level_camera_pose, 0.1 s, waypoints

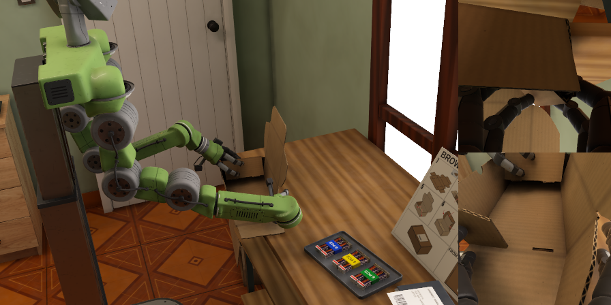R 24 1032 1600, -25 41 88, 96 0 28, 126, tips 18 -86 139, 18 86 140, -18 86 139, -18 -86 139. L -55 998 1801, 71 67 20, -27 0 96, 45, tips 18 33 147, 18 -28 147, -18 -8 147, -18 29 147. Base. Camera 1842, -4 46 89, 100 8 0
R506758650475541588596500528126t500500500i500500500m500500500r500500500 L486749700571567520473500596045t500500500i500500500m500500500r500500500 B500500500

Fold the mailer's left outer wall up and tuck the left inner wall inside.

Rm500501500 L486749700571567520473500596002t500478493i500529489m500525485r500471489 B500500499
